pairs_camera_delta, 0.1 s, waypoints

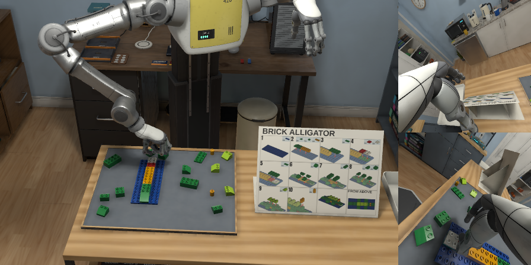R -162 84 1870, 0 81 59, 100 6 -7, 15, tips 16 29 122, 17 73 123, 7 47 80, -11 44 71. L 321 -279 1538, -1 81 59, -36 -55 76, 104, tips 9 10 133, 25 -112 135, 6 -113 135, -11 -113 131. Base. Camera 1222, 1 -81 -58

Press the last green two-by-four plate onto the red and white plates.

R: position x=+48 y=-6 z=+11 rotation rx=-0.4 ry=+3.1 rz=+2.5 grip=+10 thumb thumb_x=+0 thumb_y=-7 thumb_z=+0 index index_x=-1 index_y=+6 index_z=+0 middle middle_x=+0 middle_y=+0 middle_z=+0 ring ring_x=+0 ring_y=+0 ring_z=+0 | L: position x=+0 y=+0 z=+0 rotation rx=-0.1 ry=+0.0 rz=+0.0 | base forward=+0 left=+0 turn_left=+0.0
